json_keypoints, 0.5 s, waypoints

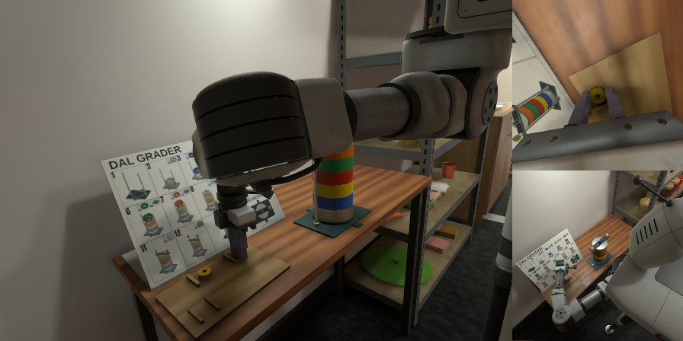R 612 128 23, 0 1 -100, -95 31 0, 28. Base. Camera 175 540 407, 63 -72 -30, -77 -63 -9
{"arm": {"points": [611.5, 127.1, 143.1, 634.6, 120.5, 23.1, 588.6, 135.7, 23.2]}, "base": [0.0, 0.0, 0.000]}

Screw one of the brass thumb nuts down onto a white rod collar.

{"arm": {"points": [611.9, 109.2, 214.0, 621.4, 107.0, 94.0, 602.4, 113.3, 94.1]}, "base": [0.0, -0.1, 0.000]}
